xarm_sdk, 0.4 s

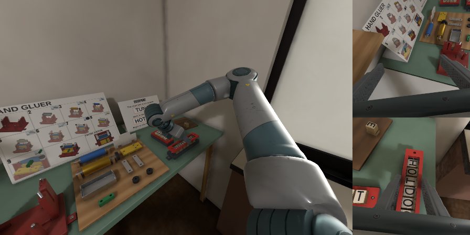R 516 -414 58, 7 -66 -75, -99 -11 0, 47. L 610 372 324, 42 -61 -67, -86 -50 -7, 128. Base. Head -38 25. Camera 127 -56 435, 71 -55 -43, -61 -79 0
right.set_servo_cartesian([516.2, -414.3, 57.7, 179.9, -41.7, -83.5])
right.set_gripper_position(310)
left.set_servo_cartesian([610.5, 371.8, 324.1, -173.9, -47.6, -64.1])
left.set_gripper_position(850)
base.move(0.0, 0.0, 0.0)
head.move(-37.8, 25.1)

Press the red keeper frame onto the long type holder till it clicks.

right.set_servo_cartesian([516.5, -415.0, 42.3, 179.9, -41.7, -83.3])
right.set_gripper_position(246)
left.set_servo_cartesian([610.4, 371.9, 324.1, -173.8, -47.5, -64.2])
